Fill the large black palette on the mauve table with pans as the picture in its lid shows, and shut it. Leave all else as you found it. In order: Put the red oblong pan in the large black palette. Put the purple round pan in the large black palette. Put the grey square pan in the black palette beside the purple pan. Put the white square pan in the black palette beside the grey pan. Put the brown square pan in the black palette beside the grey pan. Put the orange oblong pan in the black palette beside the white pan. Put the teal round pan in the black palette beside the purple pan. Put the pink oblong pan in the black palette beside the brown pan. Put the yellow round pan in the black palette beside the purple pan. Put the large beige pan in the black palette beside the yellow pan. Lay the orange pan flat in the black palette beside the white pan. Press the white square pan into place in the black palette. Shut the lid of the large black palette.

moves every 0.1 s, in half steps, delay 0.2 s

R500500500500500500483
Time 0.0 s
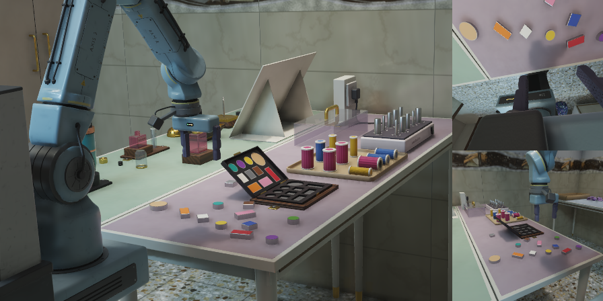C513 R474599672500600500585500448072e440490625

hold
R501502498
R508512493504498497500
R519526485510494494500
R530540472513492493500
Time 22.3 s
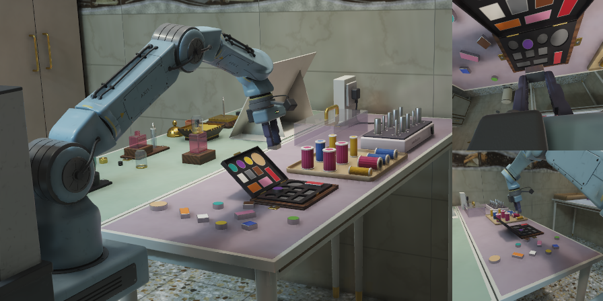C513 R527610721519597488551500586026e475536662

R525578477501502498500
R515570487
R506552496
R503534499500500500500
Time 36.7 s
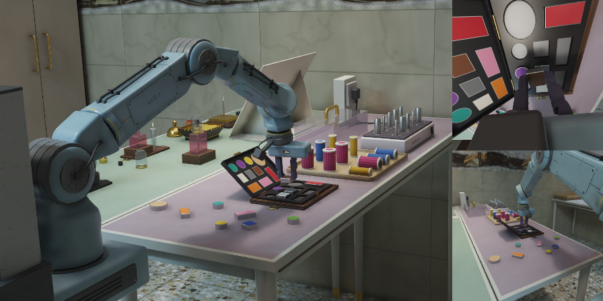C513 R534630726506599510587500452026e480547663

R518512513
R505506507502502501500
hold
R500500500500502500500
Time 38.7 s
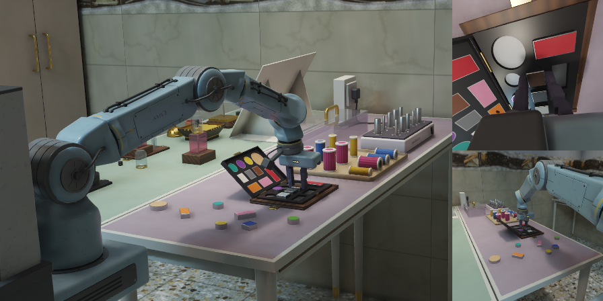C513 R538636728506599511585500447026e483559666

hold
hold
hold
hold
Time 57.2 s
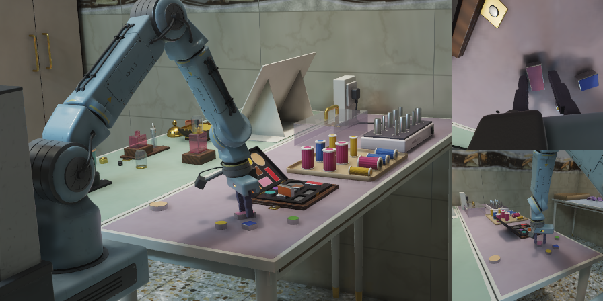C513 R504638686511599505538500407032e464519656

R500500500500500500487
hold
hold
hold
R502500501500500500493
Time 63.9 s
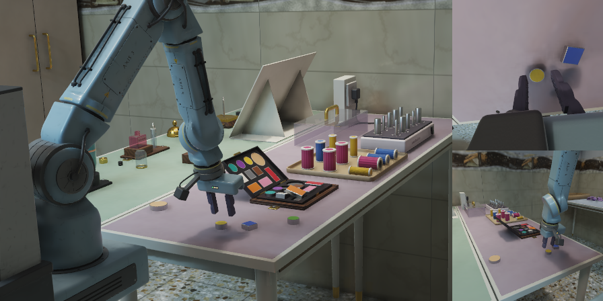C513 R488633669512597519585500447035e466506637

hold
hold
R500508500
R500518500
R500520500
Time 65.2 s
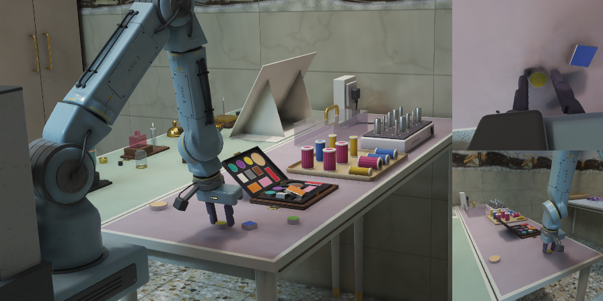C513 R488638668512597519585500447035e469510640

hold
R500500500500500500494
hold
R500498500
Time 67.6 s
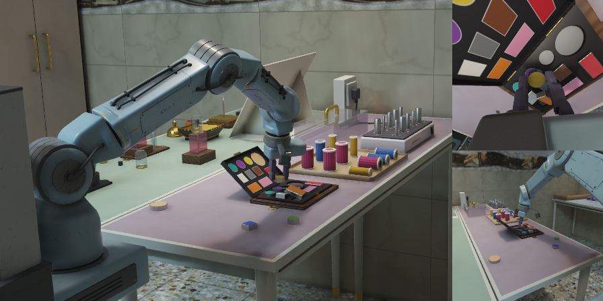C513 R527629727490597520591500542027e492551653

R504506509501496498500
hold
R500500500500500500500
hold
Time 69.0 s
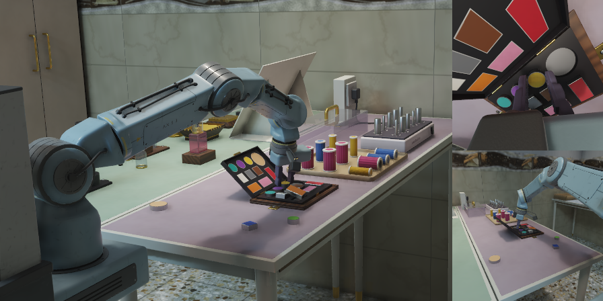C513 R529635731489597520588500547027e492558656

hold
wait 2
R500502500500500500510
R500502500500500500505
hold
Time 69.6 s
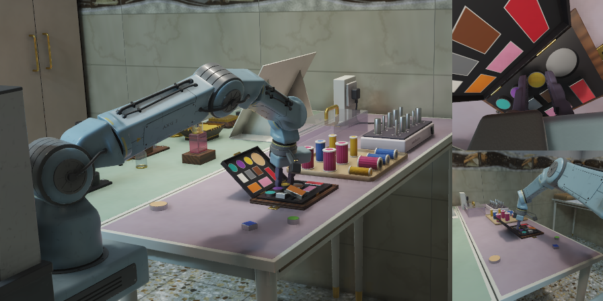C513 R529636731489597520588500547027e492558656

R500500500
R498494499
R497482496
R490468488
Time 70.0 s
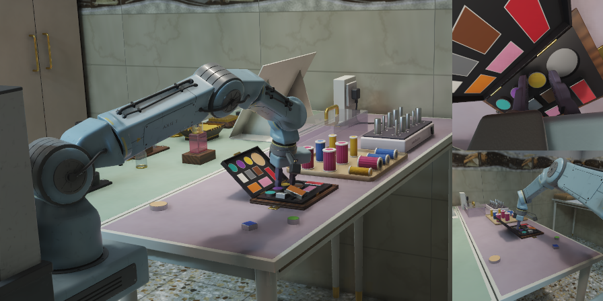C513 R529636731489597520588500547032e492558656

R476458477502500501500
R459462462
R444474447501500503500
R434486440501500503500
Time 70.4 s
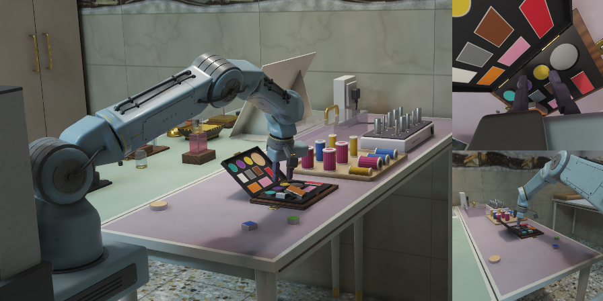C513 R525629727489597521588500547032e492545650

R426492438
R418496436502500501521
R412500443504500502500
R409502450
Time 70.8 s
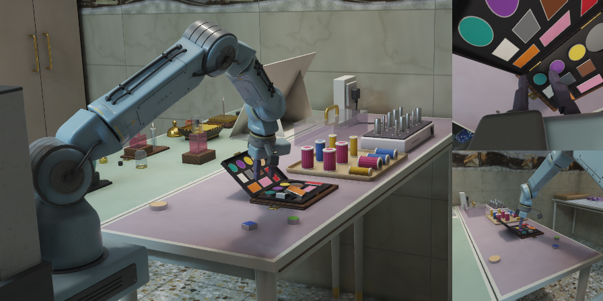C513 R510626714489597522588500547032e488528640

R408500461501500503500
R405500470501500503500
R400500481
R397502491502500501500
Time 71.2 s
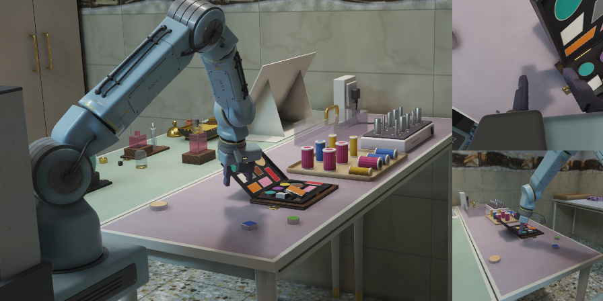C513 R490626704487596524588500547053e481517636

R395502499
R396504506503500504500
R399512514
R408522514502500501500
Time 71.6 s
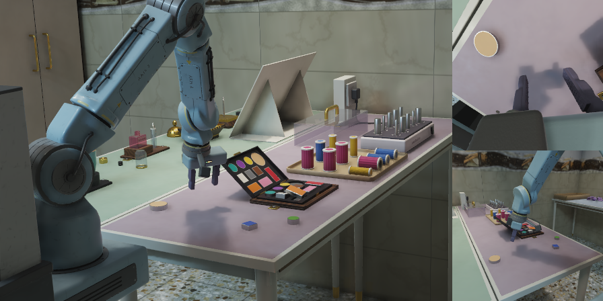C513 R467626702487596525588500547053e470511641

R421524514
R440522513502498501500
R462518508
R478514504
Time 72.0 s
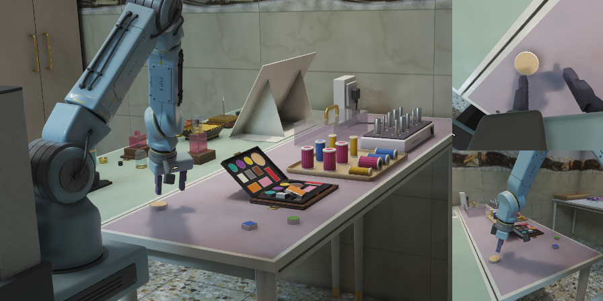C513 R448630705486595527588500547053e460512650

hold
hold
hold
hold
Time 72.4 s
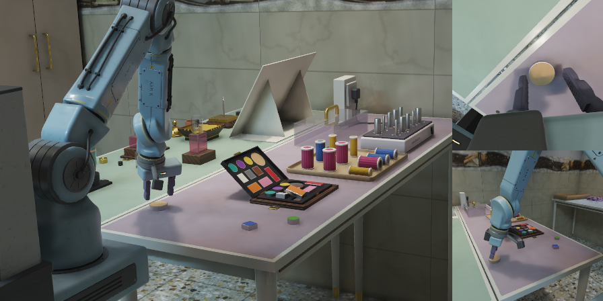C513 R444633706485595527588500548053e459513653

hold
R499508497
R499518497500502500500
R499522497
R498518499
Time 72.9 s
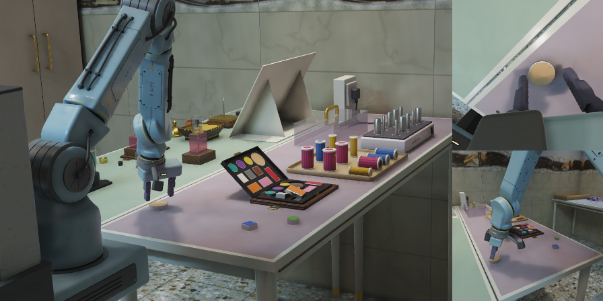C513 R444634706485595527588500547053e459514654

R500514500
R500510500
hold
hold
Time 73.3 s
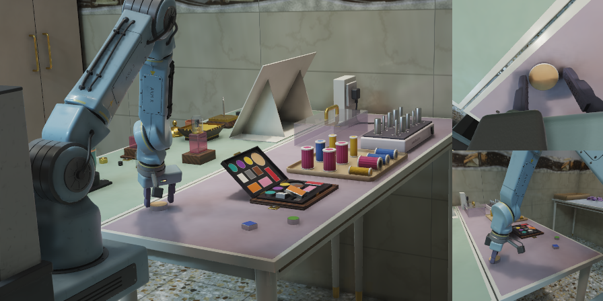C513 R444638706485595527588500547053e459516656

R500500500500500500489
hold
hold
hold
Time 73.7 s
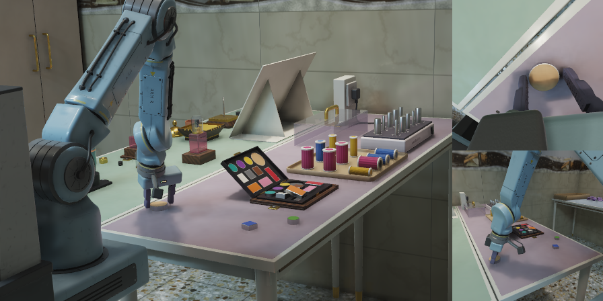C513 R444638706485595527588500547046e459516656

R500496500500500500495
R500482500
R502464501
R509442500
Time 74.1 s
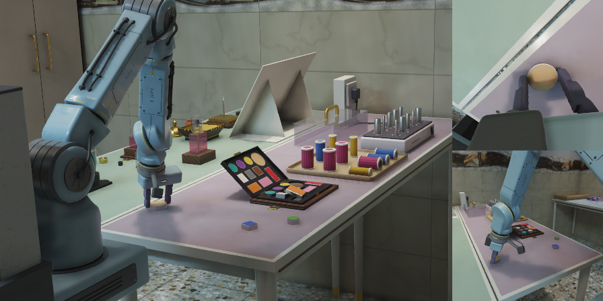C513 R444636706485595527588500547045e459515655

R519426498500502500500
R540422496500504500500
R565432495500506500500
R590458494500508500500
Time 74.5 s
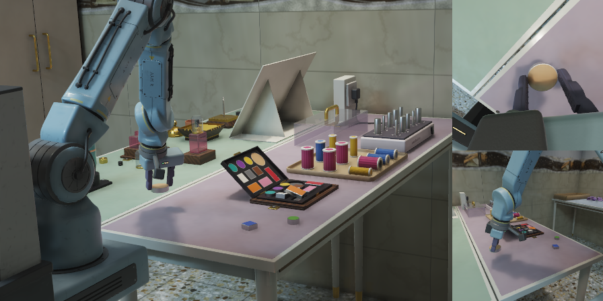C513 R449622705486595527589500546045e459506644

R606482495499508502500
R611496497501508503500
R610500504502508501500
R606500511501506498500
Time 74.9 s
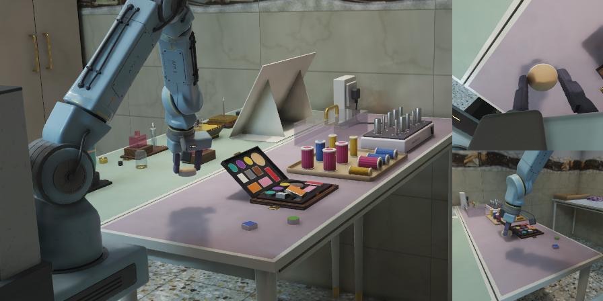C513 R473616704487595529592501540045e470507634

R605500519499506497500
R603500527500508500500
R597500535500508500500
R594500545500508500500
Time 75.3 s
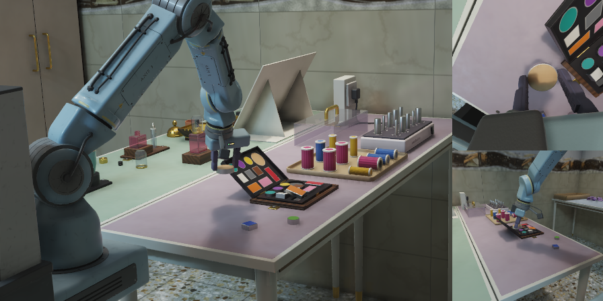C513 R493615708489595529594500535045e480515633

R589502555501508498500
R589512564501508498500
R583522566500508500500
R574532566500506500500
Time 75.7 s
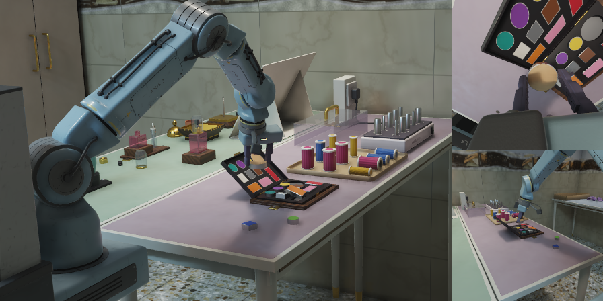C513 R513616720491595529595500530045e487528641

R564538564501506498500
R554542558501506498500
R547546553501506498500
R534542539500506500500
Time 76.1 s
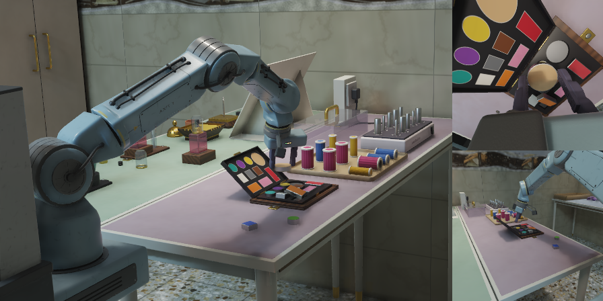C513 R528624733492595530597500525045e491549653

R521532526
R512516513
R504508506
hold
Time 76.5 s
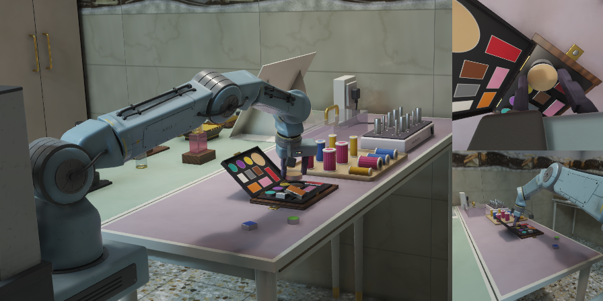C513 R534631739493595530597500523045e490564660

R498500499
hold
hold
hold
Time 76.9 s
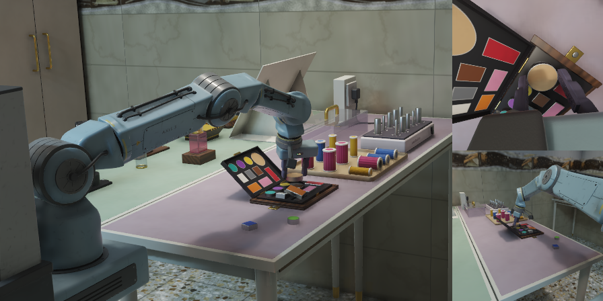C513 R534632739493595530597500523045e490564660

R501506498
R501514498
R501516498
R500514500
R500510500
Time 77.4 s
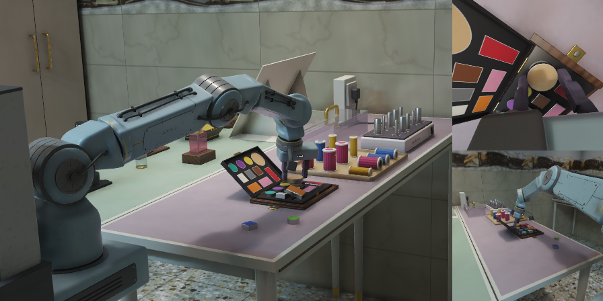C513 R534634739493595530597500523045e491565660

R500508500
R500504500
hold
hold
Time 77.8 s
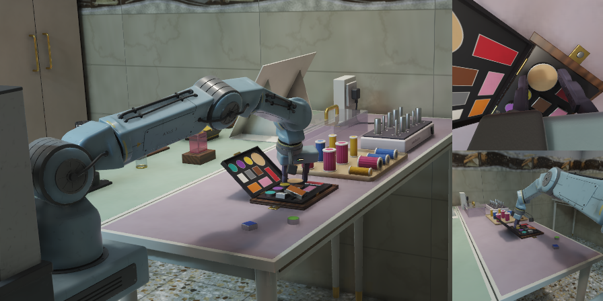C513 R534635739493595530597500523045e491566660

R500502500500500500510
R500502500500500500505
hold
hold
hold
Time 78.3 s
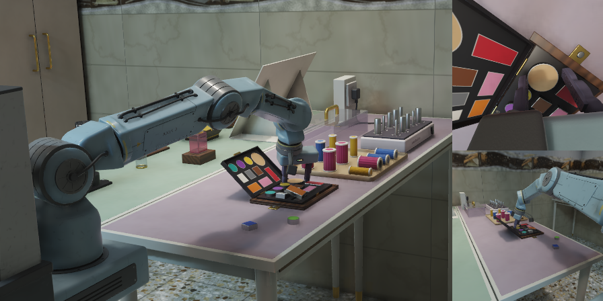C513 R534636739493595530597500523050e491566660

hold
R498490499
R498472499500502500500
R491448500498510499500
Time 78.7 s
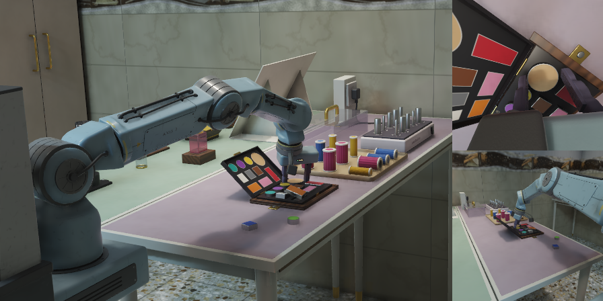C513 R534635739493595530597500523050e491565660

R480428499492520498500
R465416498487528498500
R450416497487532498500
R438432498487534500494
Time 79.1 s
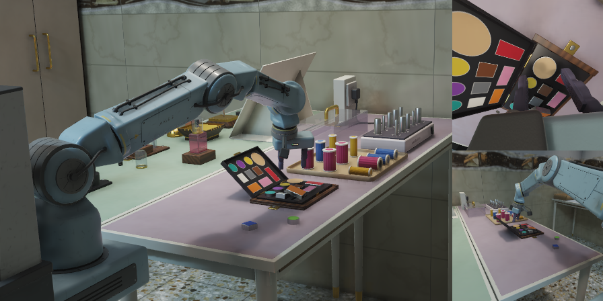C513 R529621739498597526600500509050e486552660

R434456498486536502500
R431482499486536502500
R431496499486534502500
R431504499485534504500
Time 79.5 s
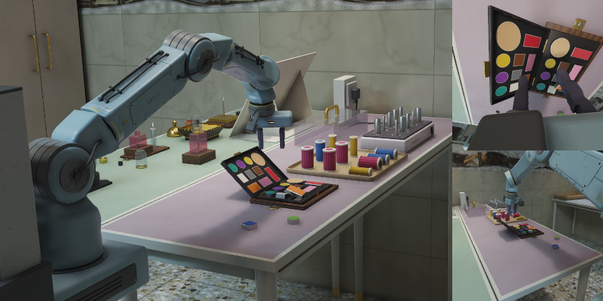C513 R515610738503599516598500483044e475537662

R436510499487534504500
R443514498487534504500
R453516499488530505500
R466518501491522504500
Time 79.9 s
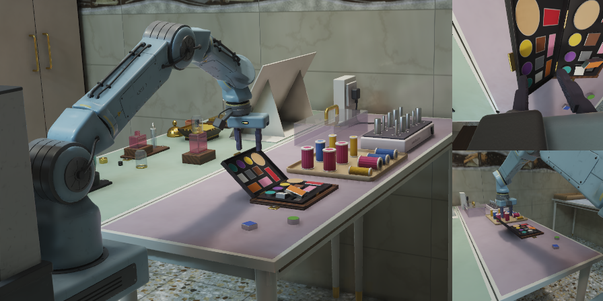C513 R501612738503600505591500458044e465534667

R479516498494514504500
R487512498
R496506500500502500500
hold
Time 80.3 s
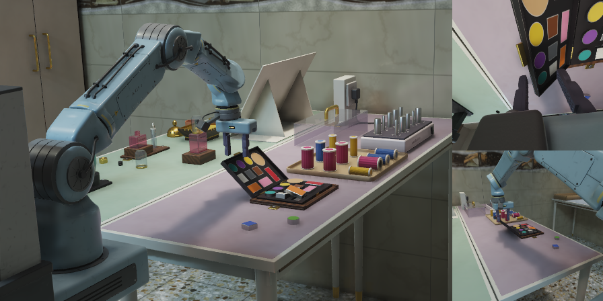C513 R496615738501600500585500447044e463535669

hold
hold
R500494500500498500500
R503486499500496500500
R510480494503486499500
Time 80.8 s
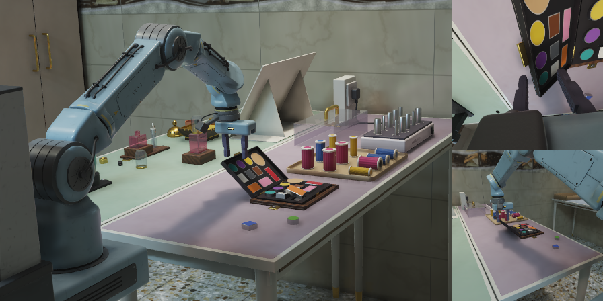C513 R496615738501600500585499447044e463534669

R516480486505474498487
R524486479505468498500
R530494475505466498500
R536498473506464496500
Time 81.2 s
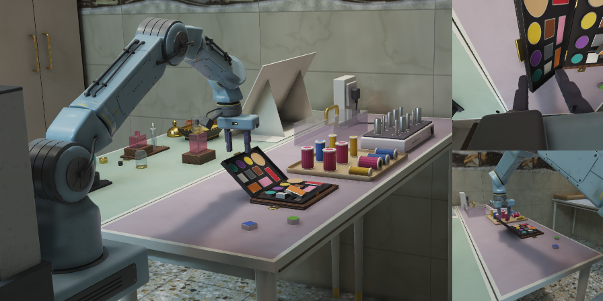C513 R499611735502600503592500462032e465531665

R538500470505464494500
R540500469504464491500
R540500469507464490500
R538500470506464492500
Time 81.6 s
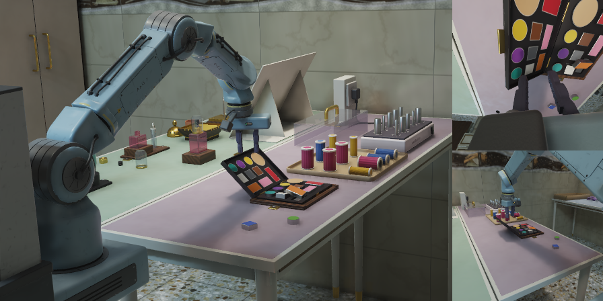C513 R509611728505599509600496492031e470527658

R538500470506464492500
R537500471508464493500
R538498470508464493500
R538500470508464493500
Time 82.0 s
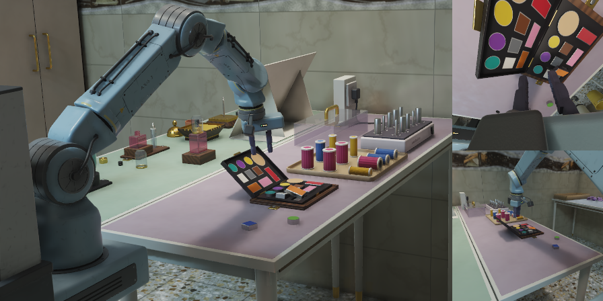C513 R516611722507599515598490516031e476524650

R538500470510466494500
R538500470509466496500
R535504470509464496500
R535518470511464496500
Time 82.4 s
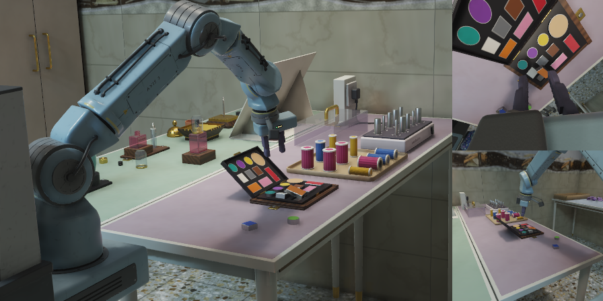C513 R524611716507597524590484541031e484524641

R538530470511466496500
R535544470510466498500
R530554475510464498500
R526556479510468498500
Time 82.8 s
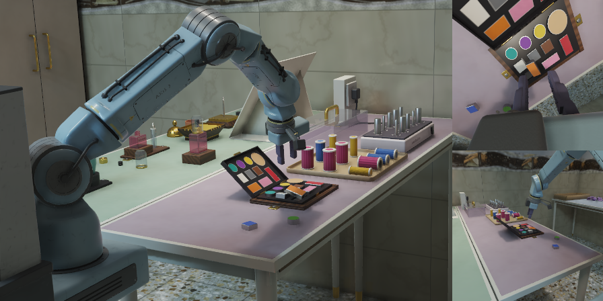C513 R532618709501594533573477564031e494529631

R520554483509472500500
R513542488506482501500
R508530493502490501500
hold
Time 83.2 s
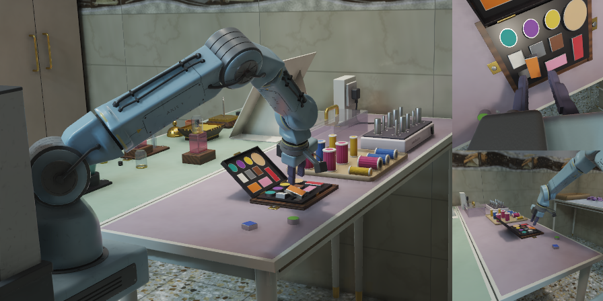C513 R536628705495592538561473574031e503540625

R500504500
hold
hold
hold
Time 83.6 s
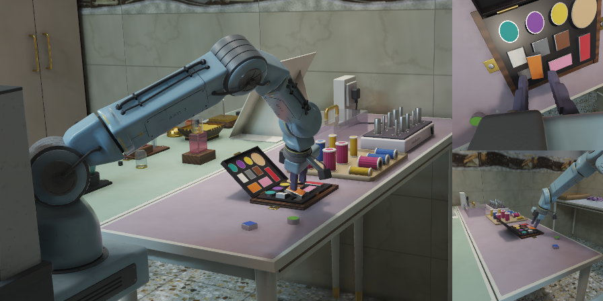C513 R537630705494592538560473575031e504542625

hold
R502508505502500501500
R504516511
R502520510
R500518509
R501514507
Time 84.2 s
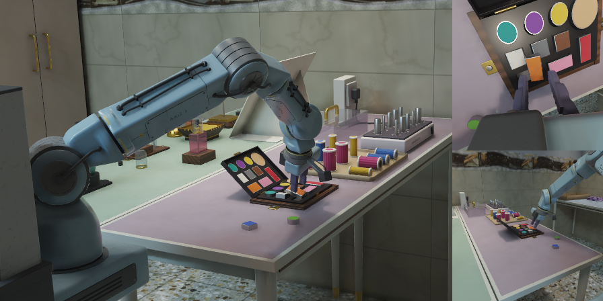C513 R537632707494592538560473575031e505544626

R500510504
hold
hold
R500500500500500500488
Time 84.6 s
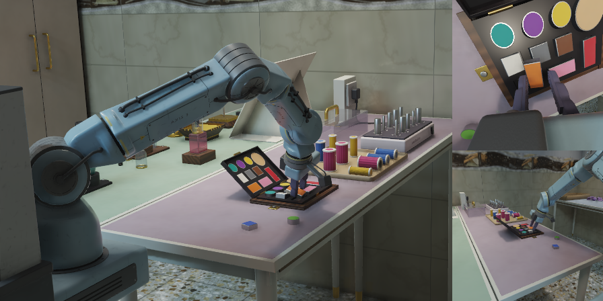C513 R537635708494592538560473575031e505546627

hold
hold
R500500500500500500493
hold
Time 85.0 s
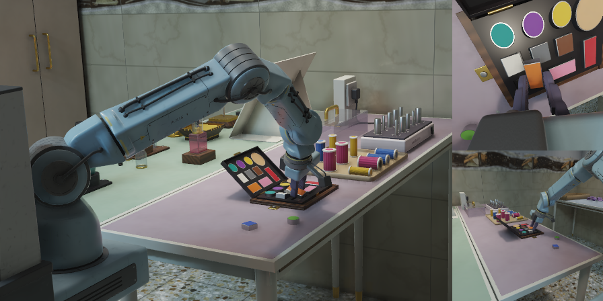C513 R537635708494592538560473575022e505546627

hold
hold
R498494499
R499486497
R499480497499506502500
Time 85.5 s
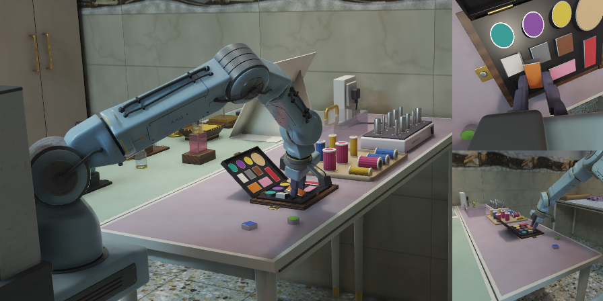C513 R537635708494592538560473575022e505546627

R501478498498512504500
R500480500494522504500
R497484501491532504500
R496488503491536504500
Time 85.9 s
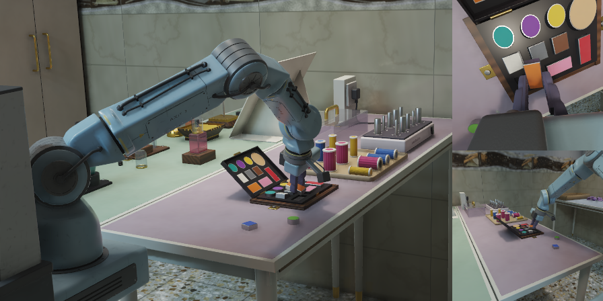C513 R537630707495593538565475571022e503542628

R498492499491538504500
R498496499490538506500
R498498499490536506500
R498498499491536504500
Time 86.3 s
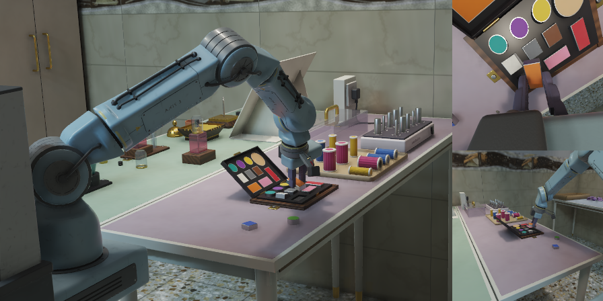C513 R536628707501595532583482552022e497537634

R500498500491536504500
R500498500490536506500
R500500500490536506500
R498498499491536504500
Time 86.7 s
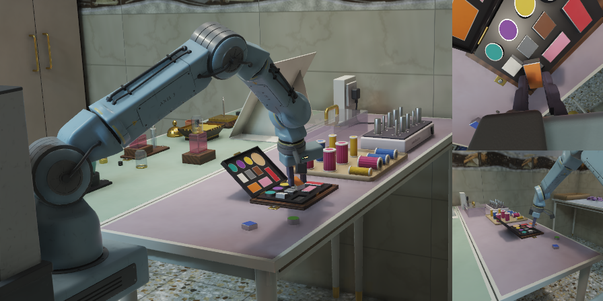C513 R536628707504597524595489528022e493535640

R498498499491536504500
R500500500492538507500
R499502502492538507500
R499502502490536506500
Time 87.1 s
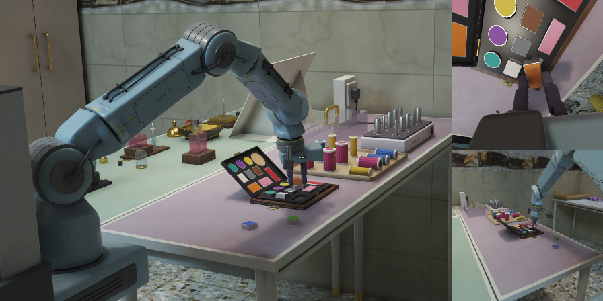C513 R536628707505599515600495497022e489535645

R500504500490536506500
R500508500490536506500
R502510501490536506500
R501510503491536504500
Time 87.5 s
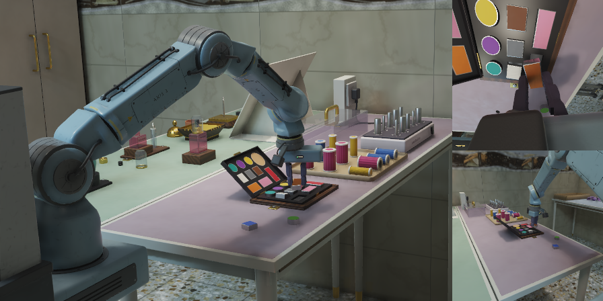C513 R536629707504600508596499473022e487538651

R501512503491534504500
R499510502494522504500
R499508502498510504500
hold
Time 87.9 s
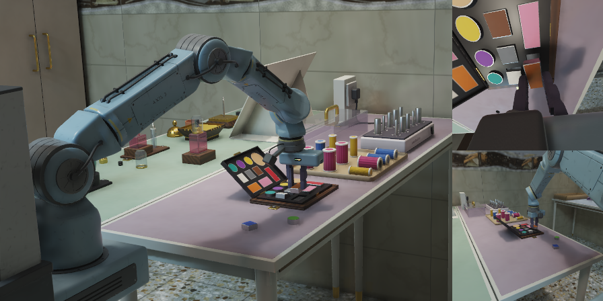C513 R536631708501600500586500449022e485542655

hold
R500500500
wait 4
R501508498
R500516496
